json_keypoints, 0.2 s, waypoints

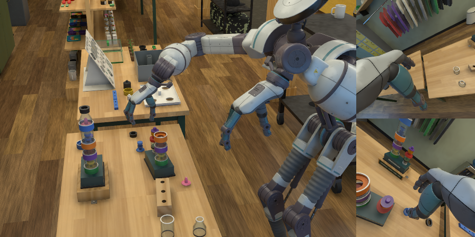R 678 -347 197, 0 0 -100, 99 -15 0, 67, tips 21 14 153, 34 102 154, 9 102 155. L 662 458 503, 1 0 -100, -100 0 -1, 119, tips 22 14 152, 30 -130 154, 6 -130 154. Base. Camera 1311 1374 1123, -38 -81 -45, -90 43 -1
{"right": {"points": [677.9, -347.8, 317.0, 634.4, -340.8, 197.2, 720.8, -354.0, 196.9], "thumb": [21.1, 14.1, 153.3], "index": [34.1, 102.1, 154.2], "middle": [9.0, 101.8, 154.6]}, "left": {"points": [660.7, 458.0, 623.4, 592.5, 458.4, 502.7, 731.4, 458.2, 504.1], "thumb": [21.5, 13.6, 151.9], "index": [29.9, -129.6, 153.6], "middle": [5.8, -130.1, 154.5]}, "base": [0.0, 0.0, 0.000]}

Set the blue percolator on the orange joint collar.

{"right": {"points": [681.0, -379.4, 273.2, 637.8, -370.6, 153.3, 723.7, -387.2, 153.0], "thumb": [21.3, 13.6, 153.6], "middle": [9.0, 102.0, 154.5]}, "left": {"points": [661.1, 457.9, 622.6, 592.7, 458.4, 502.0, 731.7, 458.2, 503.2]}, "base": [-0.1, -0.1, 0.000]}
